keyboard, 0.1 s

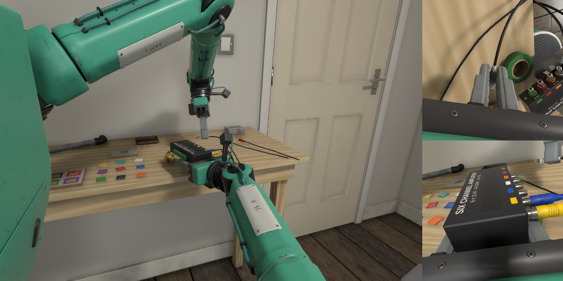R -53 277 669, -56 7 82, 83 1 56, 60. L -21 246 820, 10 91 -40, -6 -39 -92, 10. Camera 324, 0 31 95, 100 0 0

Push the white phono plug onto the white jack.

R> x10 L> d6 r3 s15 k3 q6 j1 x10
